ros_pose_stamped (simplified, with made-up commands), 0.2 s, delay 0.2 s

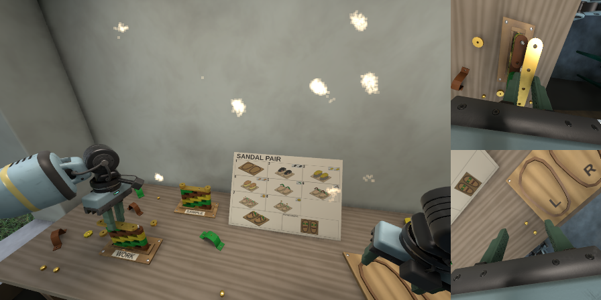R 425 -299 180, 23 -13 -96, -52 -86 -1, 66. L 456 399 149, -15 -1 -99, -99 0 15, 21. Base. Camera 194 15 548, 89 15 -43, 16 -99 0
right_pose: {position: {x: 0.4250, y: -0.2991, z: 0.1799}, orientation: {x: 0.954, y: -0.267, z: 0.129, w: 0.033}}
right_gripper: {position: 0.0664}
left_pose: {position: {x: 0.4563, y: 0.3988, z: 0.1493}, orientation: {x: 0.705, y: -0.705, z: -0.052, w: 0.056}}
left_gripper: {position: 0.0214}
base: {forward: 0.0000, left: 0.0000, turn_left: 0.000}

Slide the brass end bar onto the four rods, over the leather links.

right_pose: {position: {x: 0.4249, y: -0.2992, z: 0.1800}, orientation: {x: 0.954, y: -0.267, z: 0.129, w: 0.033}}
left_pose: {position: {x: 0.4665, y: 0.4001, z: 0.1488}, orientation: {x: 0.703, y: -0.708, z: -0.050, w: 0.052}}
left_gripper: {position: 0.0001}
base: {forward: -0.0002, left: 0.0000, turn_left: 0.000}
